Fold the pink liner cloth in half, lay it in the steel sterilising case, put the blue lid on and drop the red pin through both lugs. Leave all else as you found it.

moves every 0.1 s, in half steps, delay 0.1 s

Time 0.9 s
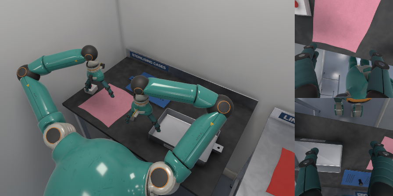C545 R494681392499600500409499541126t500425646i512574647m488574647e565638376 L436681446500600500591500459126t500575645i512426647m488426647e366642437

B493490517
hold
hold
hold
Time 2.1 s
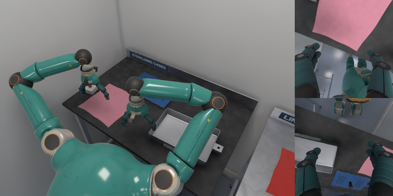C545 R488683393500600500403500524115t500433646i512565647m488565647e562639381 L430683443500600500597500476115t500567646i512435647m488435647e361644426

R452516533500464500500t500507499i500490499m500490499 L470516515500464500500t500493500i500511500m500511500
R452518533500464500500t500506500i500489500m500489500 L470518515500466500500t500495500i500511500m500511500
R450518534500464500500t500506500i500488500m500488500e454510532 L468518516500466500500t500495500i500511500m500511500
R450518534501464502500t500506500i500487500m500487500e451514531 L468518516500466500500t500494500i500511500m500511500
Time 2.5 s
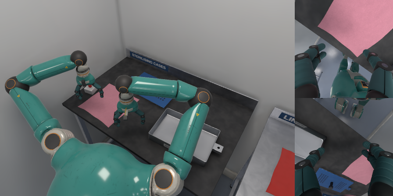C545 R478687401500600499400500497093t500442645i512553647m488553647e551643391 L423687447500600500600500502093t500558646i512448647m488448647e356648423

R449518532503464501500t500508500i500488500m500488500e448516530 L468518516500466500500t500492500i500511500m500511500
R451518531500464500500t500508500i500488500m500488500 L469520518500466500500t500492500i500511500m500511500
R452516533500464500500t500509500i500488500m500488500 L469518518500464500500t500491500i500512500m500512500
R450518534501464502500t500509500i500489500m500489500 L468518516500464500500t500491500i500512500m500512500
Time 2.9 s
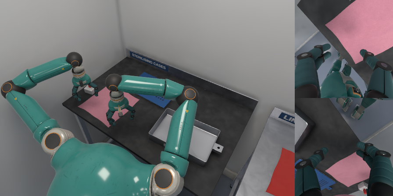C545 R467691408500600499404500471070t500451645i512538647m488538647e541646397 L416691450500600500596500527072t500549646i512461647m488461647e351651420

R450518534503464501500t500509500i500495500m500495500 L468518516501466502500t500491500i500505500m500505500
R452518533502464499500t500510500i500496500m500496500 L470520515501466502500t500491500i500505500m500505500
R452516533500464500500t500512500 L470520515500466500500t500489500
R450518534501464502500t500503499i500496499m500496499 L470520515500466500500t500497499i500504499m500504499
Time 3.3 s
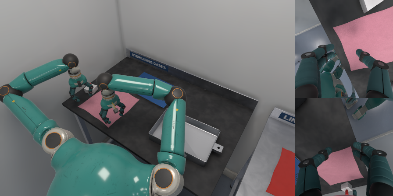C545 R456695415500600499416500446051t500462646i512530647m488530647e529651402 L409695454500600500586500551052t500538646i512469647m488469647e347654417

R450520534501464502500t500512498i500488498m500488498e446510509 L471522514500466500500t500488497i500511497m500511497
R452522533500466500500t500502500i500499500m500499500 L475526513502466499500t500497499i500502499m500502499
R454534530502472499500t500512498i500493499m500493499 L479534511500468500500t500487498i500507499m500507499
R461550524503480501500t500499501i500506501m500506501 L482540509500472500500t500501501i500495501m500495501
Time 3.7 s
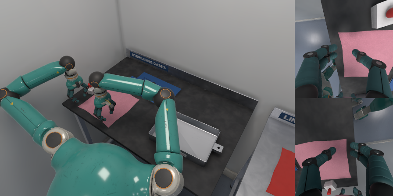C545 R446699423500600499432500426036t500471645i512524646m488524646e518654404 L403701457500600500570500571037t500530644i512476645m488476645e344656414

R479556515501490502500t500498501 L491546504500484500500
R494552505 L498548501
R500532500 L500532500
hold
